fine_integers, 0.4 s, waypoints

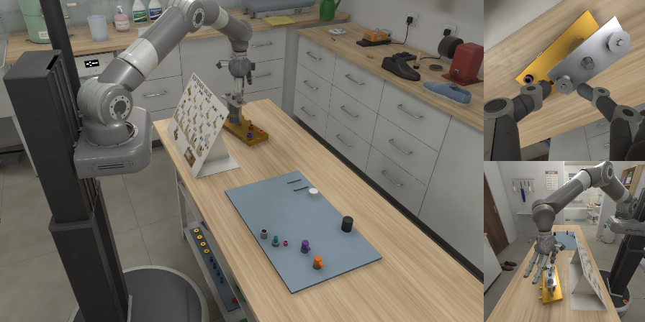R 532 535 183, 0 0 -100, 29 96 0, 36, tips 0 -31 176, 30 125 157, 0 29 178, -30 123 159. Base. Camera 268 -1061 936, 14 81 -57, 99 -17 0
53168,53490,18273,4638,31044,73,3621,0,-3087,17570,3034,12484,15667,0,2864,17767,-3034,12282,15874,0,0,0

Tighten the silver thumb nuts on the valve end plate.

53073,53445,17404,4563,31087,111,2743,0,-2587,17570,3034,12398,15672,0,2463,17767,-3034,12483,15685,-5,0,4
